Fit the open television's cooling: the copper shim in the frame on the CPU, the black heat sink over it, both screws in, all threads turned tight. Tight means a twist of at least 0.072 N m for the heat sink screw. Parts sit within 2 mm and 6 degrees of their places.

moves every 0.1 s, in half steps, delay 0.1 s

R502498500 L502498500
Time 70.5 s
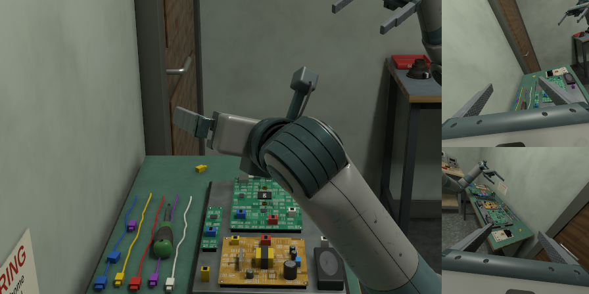C522 R577578638430532437429476567128e662629705 L498581478466519592591531528128e575634419

B501500505
B505501518
B509502535
R500500500 L500500500 B513504550
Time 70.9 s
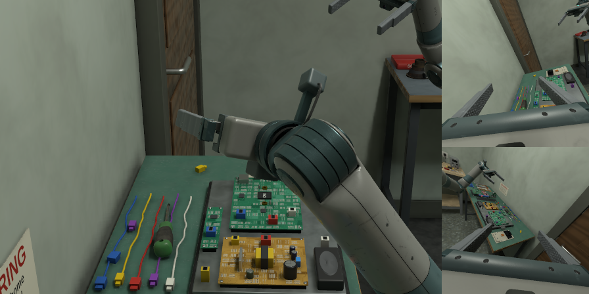C522 R574578635432532434427476564128e657629705 L500581472462519591590531531128e577634417

B515504560
B517505566
B517505566
B515504561
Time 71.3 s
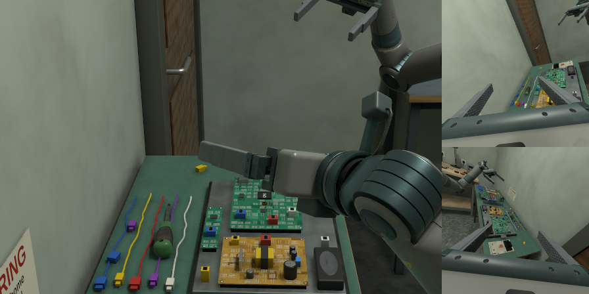C522 R552578618445532423417477550128e625629702 L508582444447519582583531546128e594634405

B512503550
B509502535
B505501518
hold
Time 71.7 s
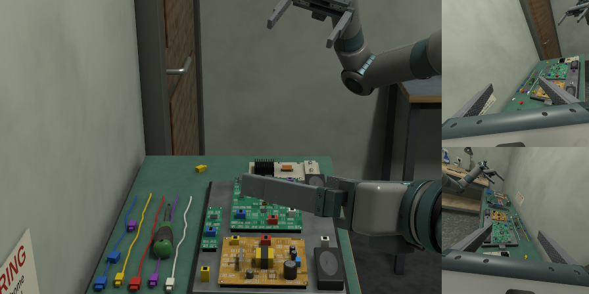C522 R539578603456532416411476538128e596629695 L518582425436519575576531557128e610634397

hold
hold
hold
hold
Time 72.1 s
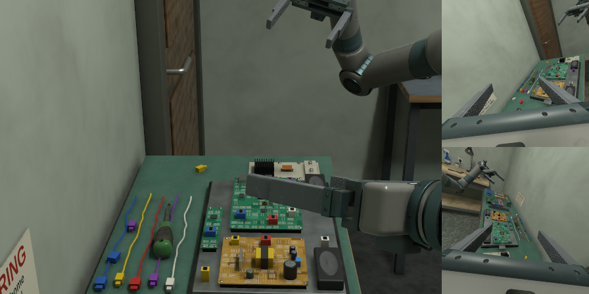C522 R539578603456532416411476538128e595629695 L519581425436519574576531557128e612634396

hold
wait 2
R502502500
R498510500502498499500
R491526496505494495500e501496502
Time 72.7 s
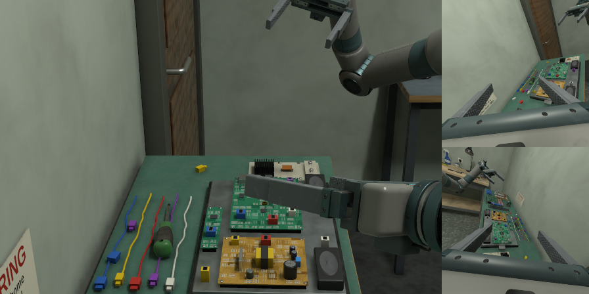C522 R539578603456532416411476538128e595629695 L519582425436519575576531557128e611634396

R483546492510490492500e503492505
R476568488515488489500e504488509
R472590487518484486500e506486510
R472610487521482482500e507486512
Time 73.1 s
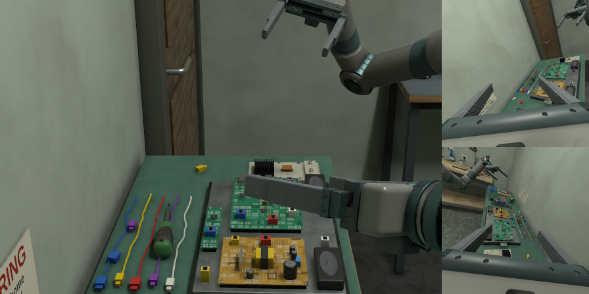C522 R536584601461538416408478533128e595628695 L519582425436519574576531557128e611634396

R475626492522480478500e509484513
R480640497522480478500e511484513
R485646503522480478500e511484513
R492646508520482478500e511486513
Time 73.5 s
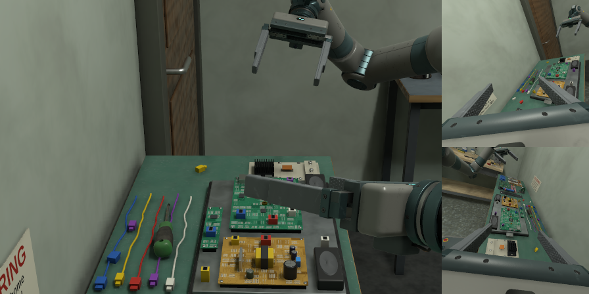C522 R531604599475550418403485521128e596625697 L519582425436519574576531557128e611634396

R499636514517484479500e511486513
R504622515515486481500e510488511
R508602516512490484500e508490508
R509576514509492488500e508492508
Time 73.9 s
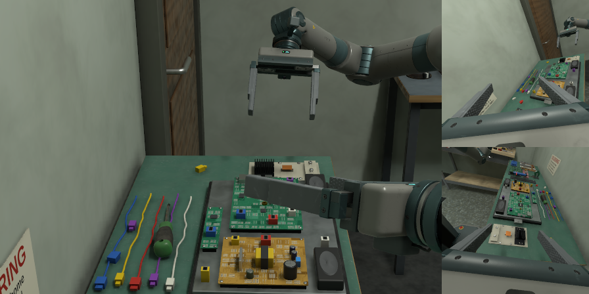C522 R530626601489560421401495510128e598623699 L519582425436519574576531557128e611634396

R508548510
hold
R503508505
R503502503502500500500
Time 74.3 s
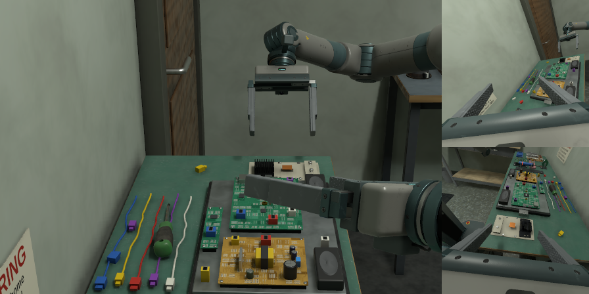C522 R531636602495564423400500506128e600622700 L519582425436519575576531557128e611634396

hold
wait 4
R504496501
hold
hold
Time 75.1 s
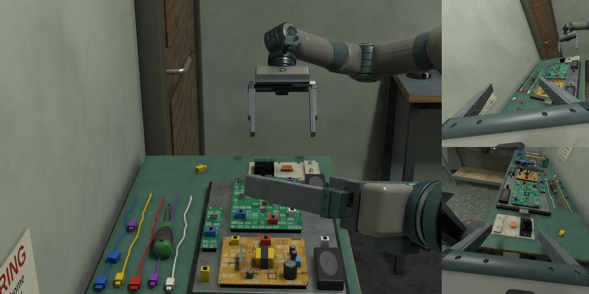C522 R531637603495564424400500506128e600622700 L519582425436519575576531557128e611634396

hold
hold
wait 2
R502502499500500500460
R503506495500500500460
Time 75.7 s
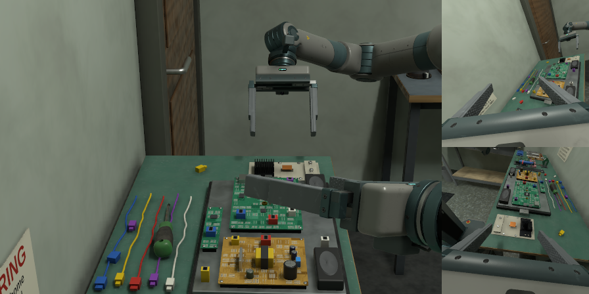C522 R531636603495564424400500506126e600622700 L519582425436519575576531557128e611634396

R503512486500500500460
R505516481500500500460
R506520475500500500460
R506522475502500500477
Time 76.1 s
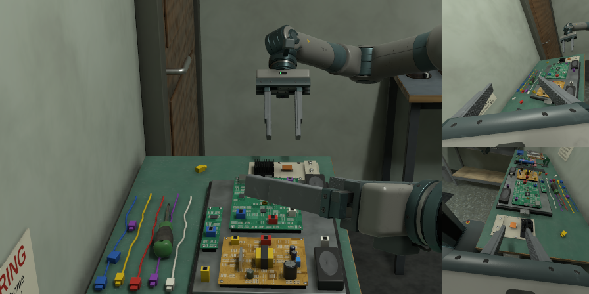C522 R532638600495564424400500506047e599623700 L519582425436519575576531557128e611634396

R507522473
R504520474
R505522472500502500500
R505522472
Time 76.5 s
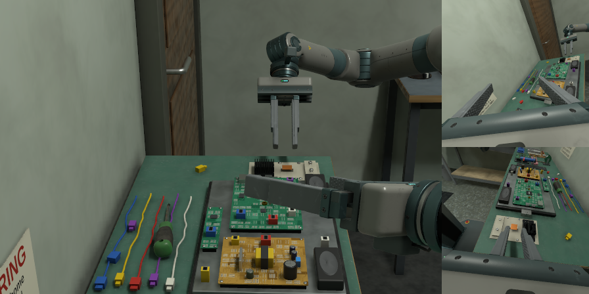C522 R532642596495565424400500506033e598626698 L519582425436519575576531557128e611634396

R507522473
R506520475
R504520476502500500500
R503520478
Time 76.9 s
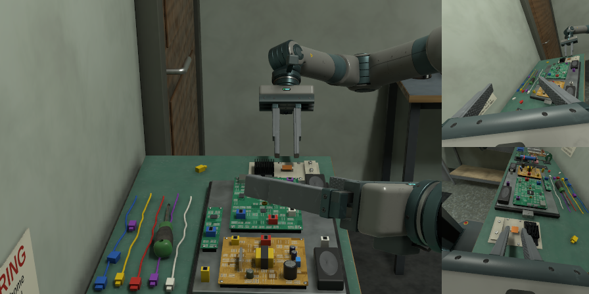C522 R533646591495565424400500507033e597628696 L519582425436519575576531557128e611634396

R502516482
R501512486
hold
hold
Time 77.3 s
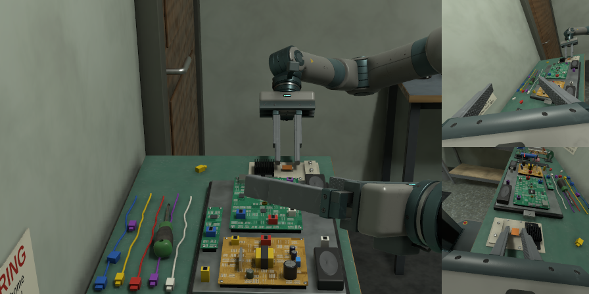C522 R533649588495566425400500507033e595630694 L519582425436519575576531557128e611634396

hold
hold
R501498502500500500497
hold
R502498500500500500497
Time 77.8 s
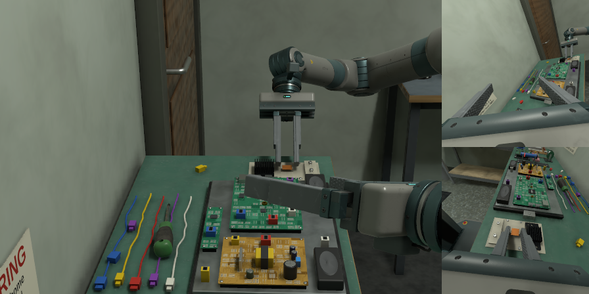C522 R533649588495566425400500507030e595631694 L519582425436519575576531557128e611634396

hold
R502498500500500502497
hold
R501500502500500500497
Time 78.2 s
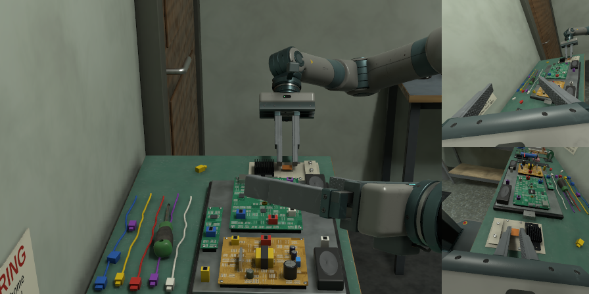C522 R533649588495566425400500507023e595631694 L519582425436519575576531557128e611634396

hold
R501500502500500500497
hold
R501494502
R502488500
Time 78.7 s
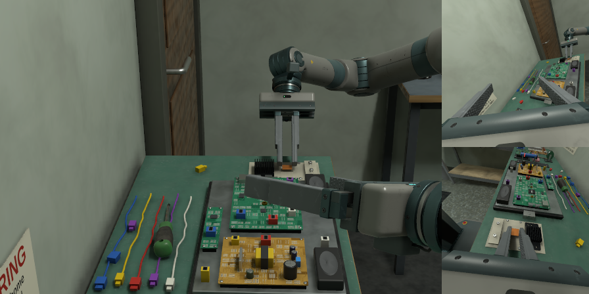C522 R533649588495566425400500507022e595631694 L519582425436519575576531557128e611634396

R499474494
R496460483
R487452460
R474450430
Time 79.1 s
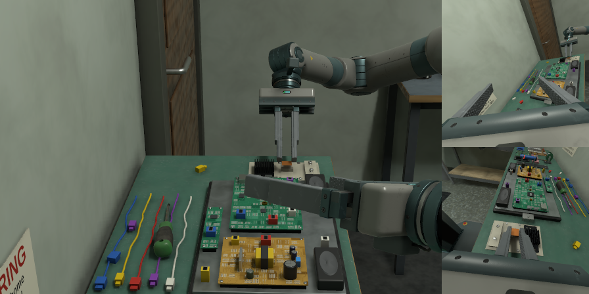C522 R532645586495566425400500507022e593630694 L519582425436519575576531557128e611634396

R464458403
R458466383500498500500
R455478372
R456488366
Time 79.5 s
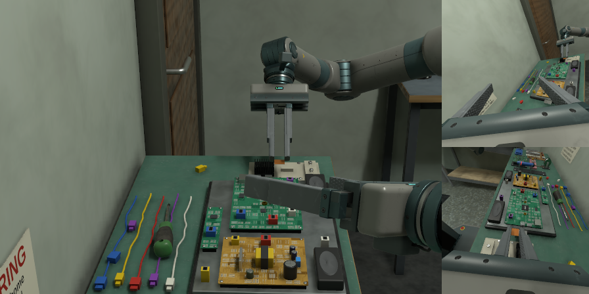C522 R526639571495566425400500506022e580630684 L519582425436519574576531557128e611634396

R459498371
R465504380
R473510405
R483510432
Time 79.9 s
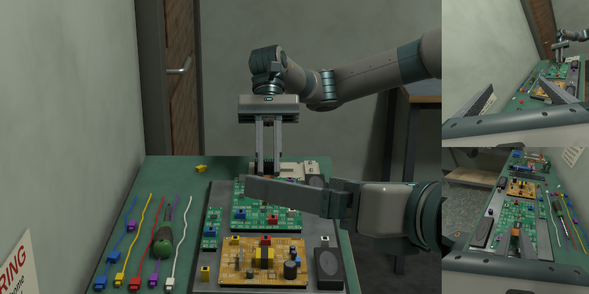C522 R519639550496566425400500506022e564631667 L519582425436519574576531557128e611634396

R491508461
hold
R501500494
R502498499
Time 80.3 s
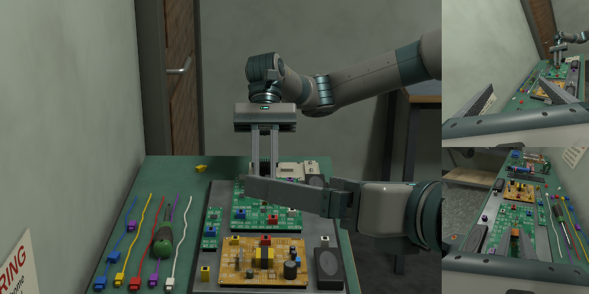C522 R517640543496566425400500506022e560632660 L519582425436519575576531557128e611634396

hold
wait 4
R501500502
R501506502
R501510502
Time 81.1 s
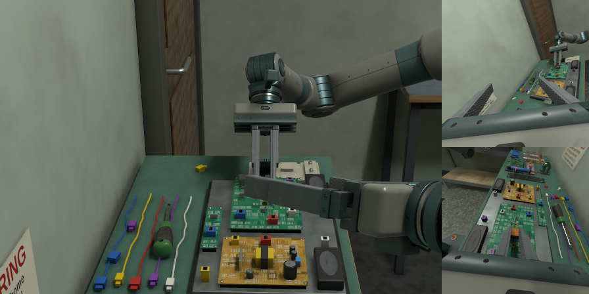C522 R518640543495566425400500506022e560632660 L519582425436519575576531557128e612634396

R501512502
R502510500
R502508500
R502506500
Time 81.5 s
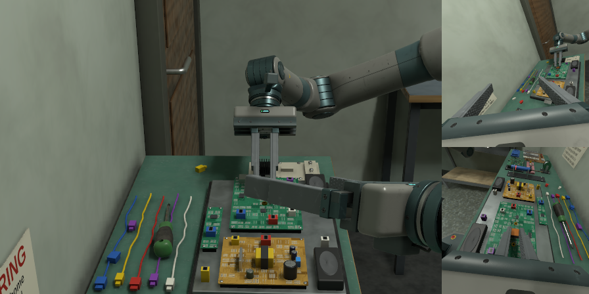C522 R517642543495566425400500506022e561634660 L519582425436519575576531557128e611634396

R501506502
hold
R501498502
hold
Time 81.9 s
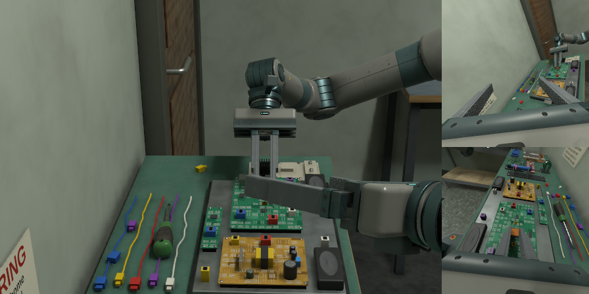C522 R517643543495566425400500506022e561634660 L519582425436519575576531557128e611634396

hold
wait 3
R504498501500500500507
hold
hold
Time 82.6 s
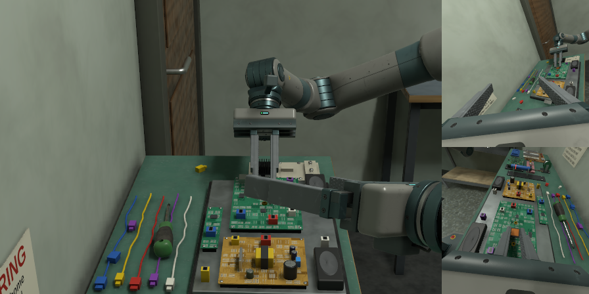C522 R517643543495566425400500506029e561634660 L519582425436519575576531557128e611634396

R502492500
R501486502
R502476511
R503470523
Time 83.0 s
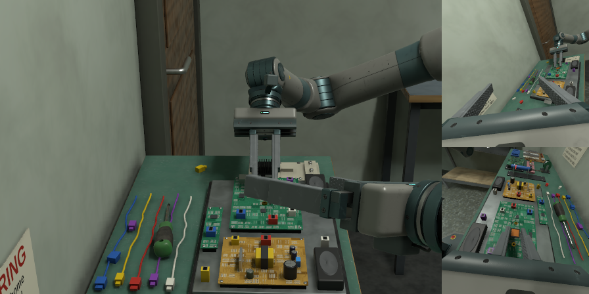C522 R517642543495566425400500506029e561634660 L519582425436519575576531557128e611634396

R505472548498500501500
R506478576496500501500
R507488600
R507494615494502501500
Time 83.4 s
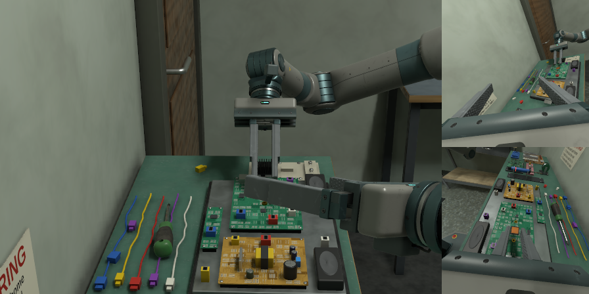C522 R518638549495565424400500506029e563632664 L519582425436519575576531557128e611634396

R508504619
R510510622496500499525
R508518619498500500500
R508524613
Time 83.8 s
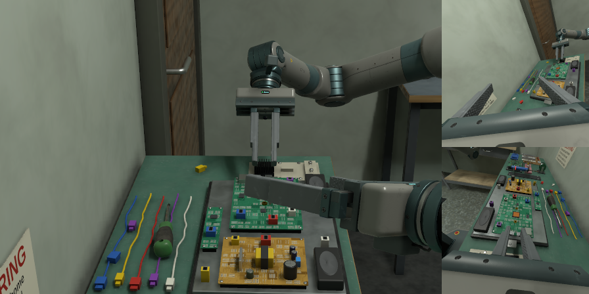C522 R519638567494563423400500507033e574631678 L519582425436519575576531557128e611634396

R506524594
R505520571
R504512544
R503506523
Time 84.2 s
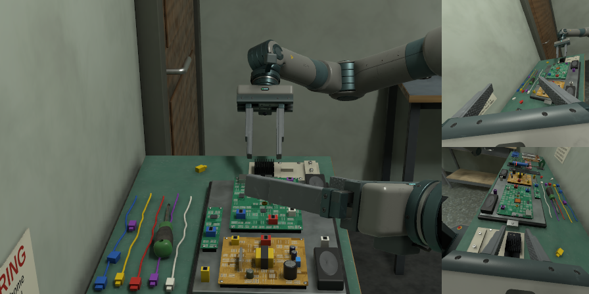C522 R519642584494563422400500507054e584631687 L519582425436519575576531557128e611634396

hold
hold
hold
hold
hold
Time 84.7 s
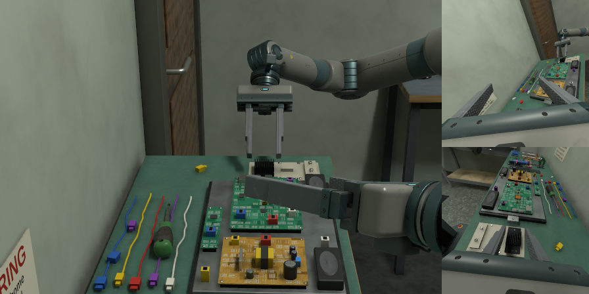C522 R520643586495563422400500507054e586630688 L519582425436519575576531557128e611634396

hold
R502504500
R502512500
R501522502
R501528502500498500500
R501528502
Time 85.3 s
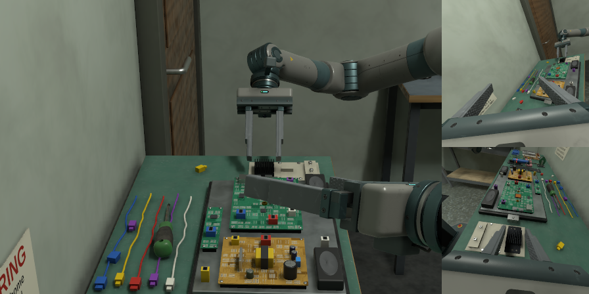C522 R519645586495563422400500507054e586631688 L519582425436519575576531557128e611634396

R501524502
hold
hold
hold
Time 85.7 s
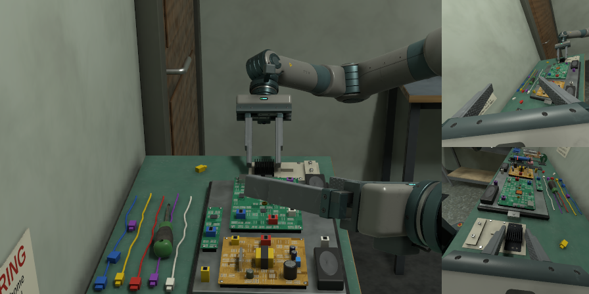C522 R519649586495563422400500506054e587633688 L519582425436519575576531557128e611634396

R502500500500500500460
R502500500500500500460
R502498500500500500460
R502498500500500500490
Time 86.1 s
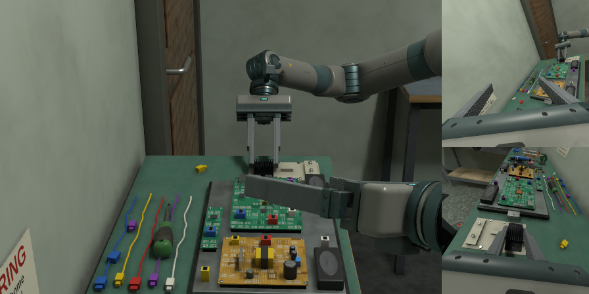C522 R519649586495563422400500506043e587633688 L519582425436519575576531557128e611634396

R502498500500500500490
R502490500500500500490
R502478500
R502460499
R501444494
R502438476
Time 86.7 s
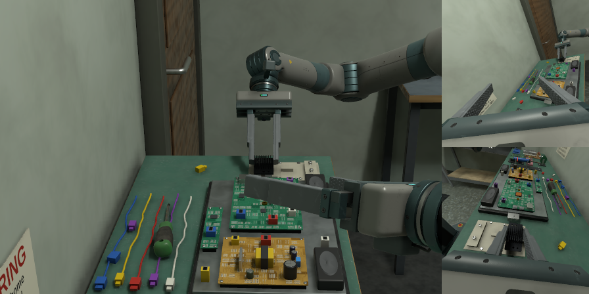C522 R519645586495563423400500506043e586632688 L519582425436519575576531557128e611634396

R502442451
R499454419
R499466395
R497480378498500501500
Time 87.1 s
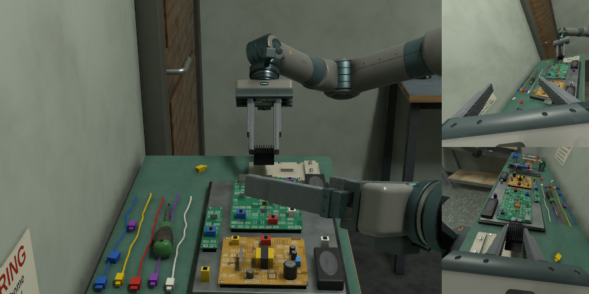C522 R519637577496563423400500506043e580629684 L519582425436519574576531557128e611634396

R496488373
R498496372
R497500378
R498506390
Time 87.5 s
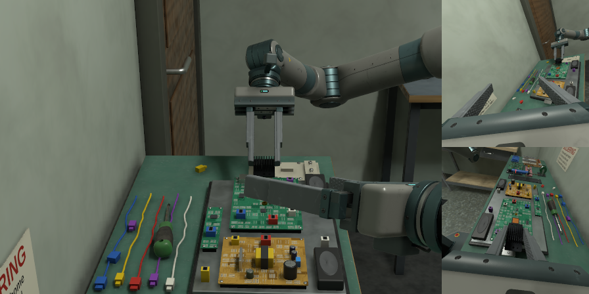C522 R518636557495563422400500506043e568631672 L519582425436519574576531557128e611634396

R499510411
R501512436
R501512461
R500506482
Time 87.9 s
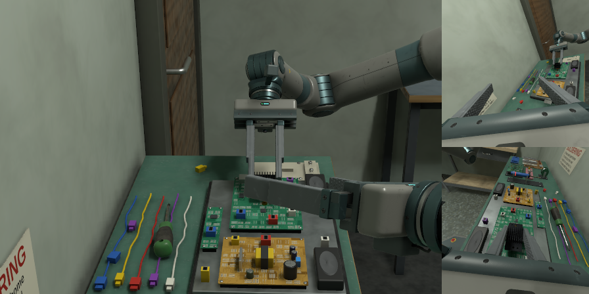C522 R518637543495563422400500506043e561633661 L519582425436519575576531557128e611634396

R502502492
hold
hold
hold
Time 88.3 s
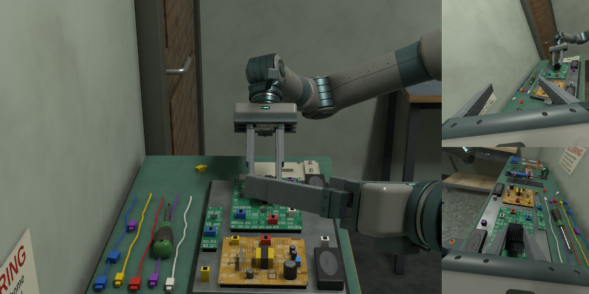C522 R517638541495562422400500506043e560633659 L519582425436519575576531557128e611634396

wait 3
R501500502
R501504502
R501508502
R503510503
R503510503
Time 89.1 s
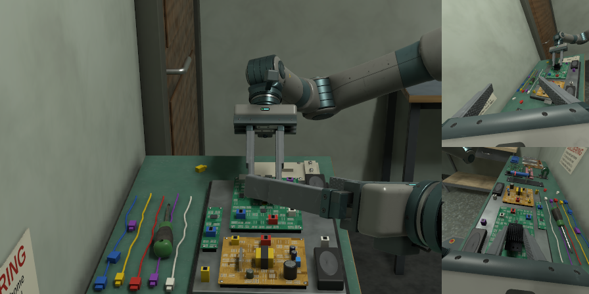C522 R517639541495562422400500506043e560634659 L519582425436519575576531557128e611634396

R503510503
R501510502
R502508500
R502506500
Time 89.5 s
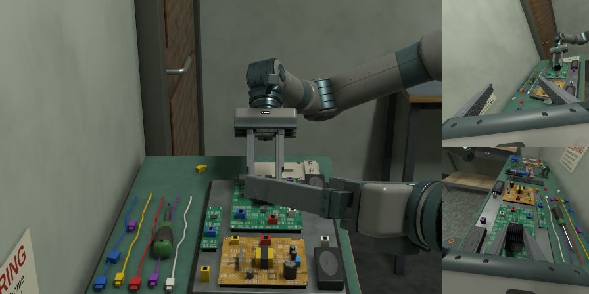C522 R517641541495562422400500506043e561635659 L519582425436519575576531557128e611634396

hold
R502498500
hold
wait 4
R501498502500500500513
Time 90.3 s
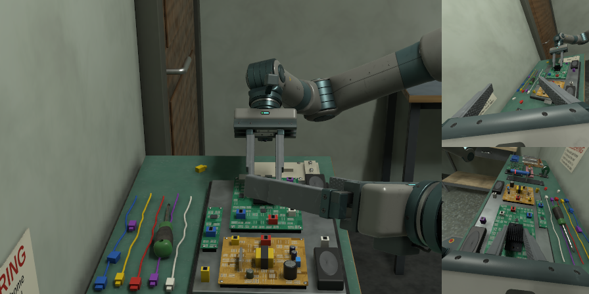C522 R517641541495563422400500506043e561635659 L519582425436519575576531557128e611634396

hold
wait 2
R504494501
R504486501
R504474509
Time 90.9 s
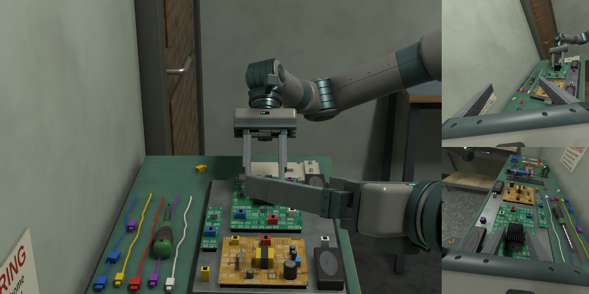C522 R517641541495563422400500506056e561635659 L519582425436519575576531557128e611634396

R503464523
R509464547502500500500
R522470571506500499500
R542482590513500499500
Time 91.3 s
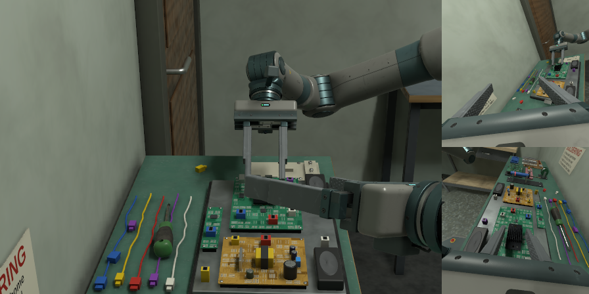C522 R518637544495563422400500506056e561632661 L519582425436519575576531557128e611634396

R567494596523500497500
R589506600532500497500
R604516599536498496500
R604526599533498498500
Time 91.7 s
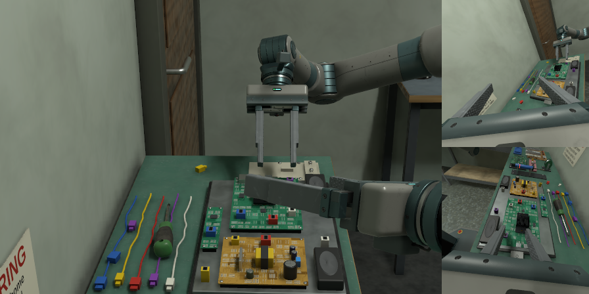C522 R526635558495570429400500507056e566626672 L519582425436519575576531557128e611634396

R596538597527498498500
R577544589519500498466
R557542571
R535534550
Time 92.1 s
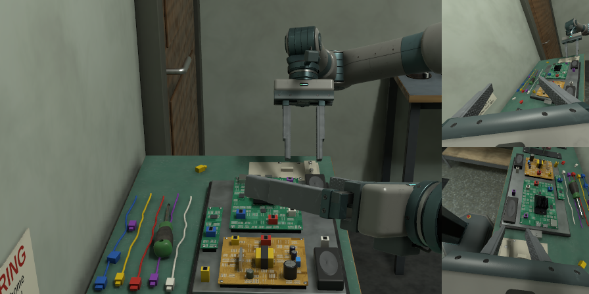C522 R541640573495581441400499506051e574622684 L519582425436519575576531557128e611634396

hold
R509508513500498498500
hold
hold
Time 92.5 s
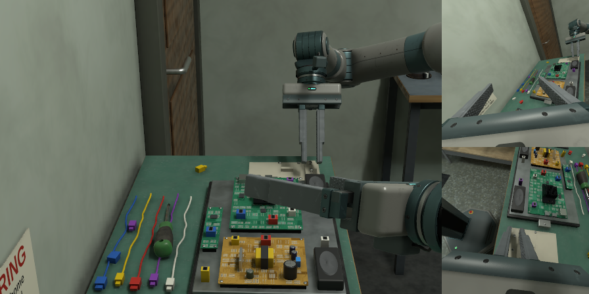C522 R545645580496582443400500506022e581623689 L519582425436519575576531557128e611634396

hold
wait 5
R502504500
R502508500
R500514500
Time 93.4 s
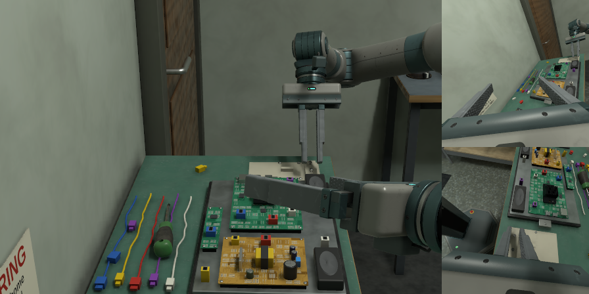C522 R546645580497582443400500506022e581623689 L519582425436519575576531557128e611634396

R500518500
R500518498
R502516499
R502510500
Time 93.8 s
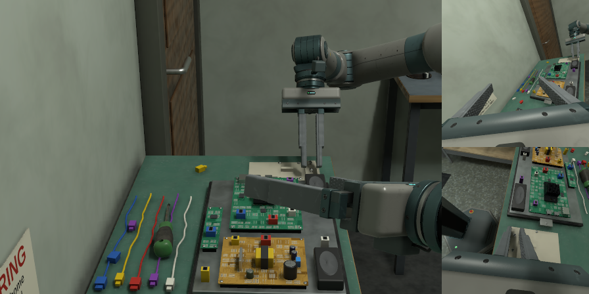C522 R545648579497582443400500506022e582624689 L519582425436519575576531557128e611634396

hold
hold
hold
R501498502500500502496
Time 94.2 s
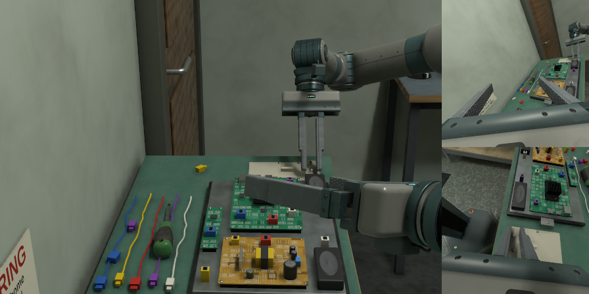C522 R545649579497582443400500506022e582625689 L519582425436519575576531557128e611634396

hold
R502498500500500500496
R502498500500500500496
R502498500500500500496
